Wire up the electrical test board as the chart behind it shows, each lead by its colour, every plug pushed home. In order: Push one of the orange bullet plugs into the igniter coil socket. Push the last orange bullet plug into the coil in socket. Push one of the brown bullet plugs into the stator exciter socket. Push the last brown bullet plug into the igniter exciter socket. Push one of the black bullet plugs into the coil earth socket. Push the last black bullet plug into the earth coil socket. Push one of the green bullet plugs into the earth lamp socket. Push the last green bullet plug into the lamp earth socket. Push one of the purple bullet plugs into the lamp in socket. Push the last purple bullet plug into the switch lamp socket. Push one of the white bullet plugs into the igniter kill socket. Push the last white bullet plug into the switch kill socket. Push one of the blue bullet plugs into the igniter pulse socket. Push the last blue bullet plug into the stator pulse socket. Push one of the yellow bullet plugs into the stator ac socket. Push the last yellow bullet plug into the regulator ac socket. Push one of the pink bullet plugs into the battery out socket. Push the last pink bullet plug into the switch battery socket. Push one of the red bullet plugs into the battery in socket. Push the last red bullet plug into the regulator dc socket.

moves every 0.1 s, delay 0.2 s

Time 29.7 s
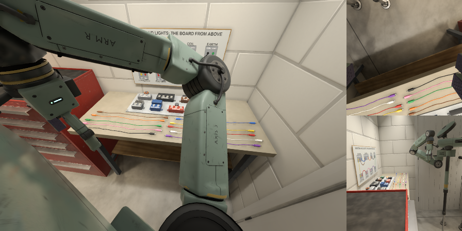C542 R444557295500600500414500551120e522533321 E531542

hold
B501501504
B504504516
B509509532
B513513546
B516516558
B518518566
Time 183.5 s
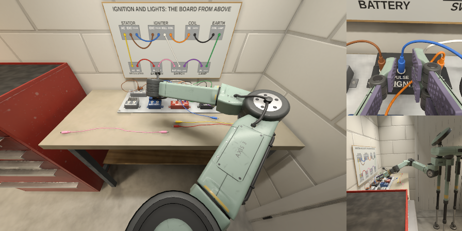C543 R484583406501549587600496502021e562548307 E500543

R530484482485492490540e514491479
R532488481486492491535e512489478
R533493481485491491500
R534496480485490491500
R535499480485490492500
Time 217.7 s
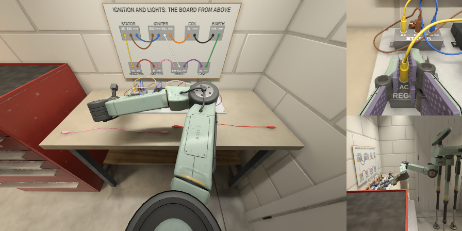C543 R436592386500541591600500500011e526557332 E500543

R500500500497500500509
hold
hold
R500498498500500500500
R500490487
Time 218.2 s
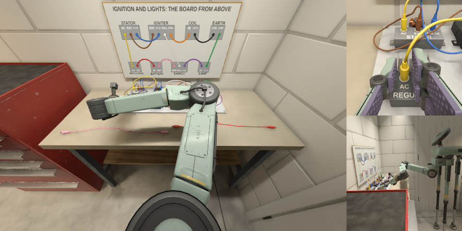C543 R436592385500544590600500500020e526556331 E500543

R501481476499499499500e501485495
R503479475495497494500
R506481478491494489530
R508484483489492487500
R510485485489492487500
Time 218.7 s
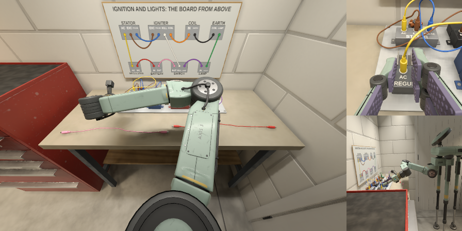C543 R438583375500550587600492505020e528549328 E500543

R513486487489492487500
R515487488489491487500
R517489488489490488500
R518491488489490489500
R518494487489489489500
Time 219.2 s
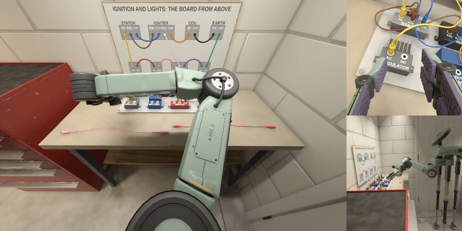C543 R444576368500565576594473523050e535542323 E500543

R518496487489489489500
R519497487489489490500
R519498486489489491500
R520499486489488491500
R520500486489487491500
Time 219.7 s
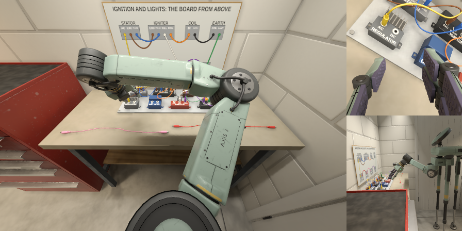C543 R455573360500580560578463550050e544542318 E500543

R519502486489487492500
R519503486489488492500
R519503487489487493500
R519505487489487494500
R519506486489486494500e514502490
